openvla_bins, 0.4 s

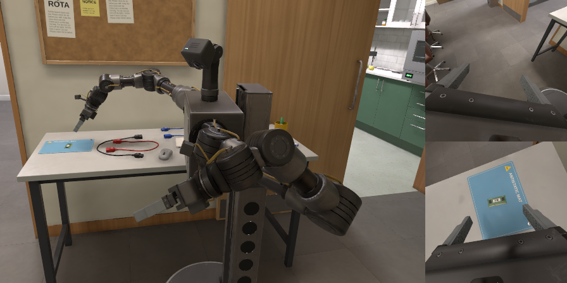R -720 -83 1719, -59 78 20, -15 -35 92, 110. L -125 144 688, -86 44 26, 28 -3 96, 110. Base. Camera 667, 4 -94 -35

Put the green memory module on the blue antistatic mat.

done
